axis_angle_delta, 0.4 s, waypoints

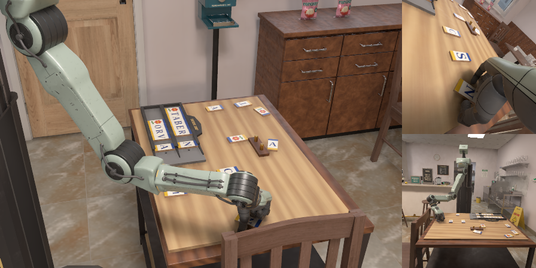R 640 -96 14, 2 2 -100, 48 88 2, 31, tips 22 22 130, 22 92 132, 8 52 89, -14 48 80. Base. Camera 470 -1107 944, 2 85 -52, 100 -1 1

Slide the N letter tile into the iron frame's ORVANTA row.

position: 0.0 0.1 -0.6; rotation: 0.66 0.67 0.34 0.3; gripper: 2.4; thumb: 0.1 0.4 -0.1; index: 0.1 -0.6 -0.1; middle: 0.0 0.0 0.0; ring: 0.0 0.0 0.0
base: 0.0 0.0 0.0
